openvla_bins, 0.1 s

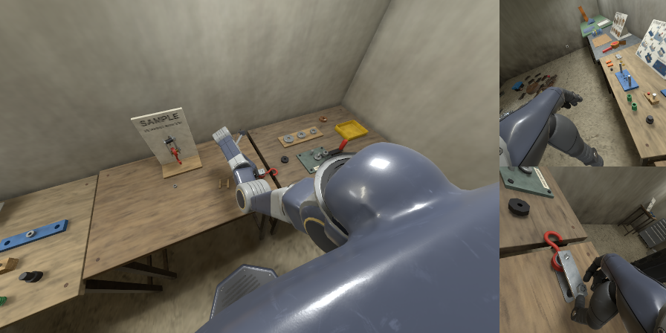R -7 43 823, 0 61 79, 84 43 -33, 15, tips 17 26 106, 17 67 108, 7 44 69, -10 41 60, -21 39 55. L -569 264 166, -21 46 86, 82 -40 42, 96, tips 15 12 123, 21 -106 124, 4 -106 125, -13 -107 122, -28 -104 102. Base. Head -36 53. Camera 1543, 0 -61 -80

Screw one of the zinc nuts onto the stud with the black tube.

129 128 128 129 107 100 39 128 128 128 128 128 128 128 128 129 128 128 128 128 128 128 128 128 128 128 128 128 255 128 128 128 128 128 128 128 128 128 128 128 128 128 128 128 128 128 128 128 128
